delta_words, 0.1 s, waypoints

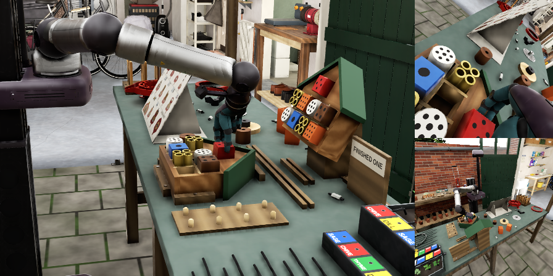R 54 459 1363, 1 100 -1, -24 1 97, 43, tips 16 16 125, 24 74 125, 6 74 125, -10 43 56, -22 42 51. Base. Camera 561, 1 31 95, 100 -2 0

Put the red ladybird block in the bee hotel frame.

R left 1 down 6 tipleft 1 close 15t501523495i499489498m500489497r500500500l500500500 B500500500
